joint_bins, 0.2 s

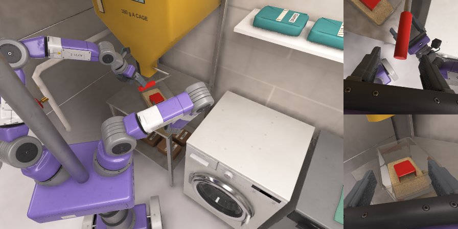R joints 78 52 20 127 115 62 -23, 409 -373 176, 97 10 -20, 9 -100 -4, 94. L joints -31 43 31 96 140 -41 43, 352 -254 392, 18 -43 -89, -64 -74 22, 70. Torso joints 391. Camera -436 -311 1037, 65 -9 -75, -16 -99 -2

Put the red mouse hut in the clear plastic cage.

done
